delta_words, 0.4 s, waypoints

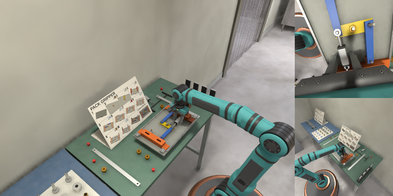R 180 1036 1041, 0 100 0, -77 0 64, 35. Base. Camera 1130, -1 63 77, 100 2 0

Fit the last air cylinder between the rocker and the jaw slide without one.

R left 24 up 42 away 37 ccw 8 B500500500
